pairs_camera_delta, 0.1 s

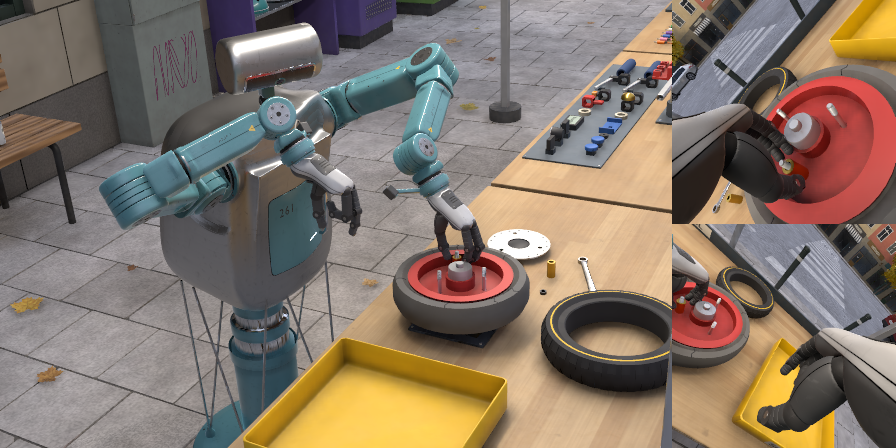R 2 2 1697, 7 89 44, 83 19 -52, 32, tips 16 15 125, 15 79 126, 6 44 74. L 242 66 1878, 8 90 43, -75 -23 62, 29, tips 15 -25 124, 21 -68 125, 4 -69 125. Base. Camera 1020, -8 -90 -44

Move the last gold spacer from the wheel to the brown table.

R: position x=+0 y=+0 z=+0 grip=+1 thumb thumb_x=+0 thumb_y=+0 thumb_z=+0 index index_x=+0 index_y=+0 index_z=+0 middle middle_x=+0 middle_y=+0 middle_z=+0 | L: position x=-1 y=+4 z=+2 rotation rx=+0.5 ry=+0.0 rz=+0.4 grip=-8 thumb thumb_x=+1 thumb_y=-3 thumb_z=+0 index index_x=+0 index_y=+5 index_z=+0 middle middle_x=+0 middle_y=+5 middle_z=+0 | base forward=+0 left=+0 turn_left=+0.0
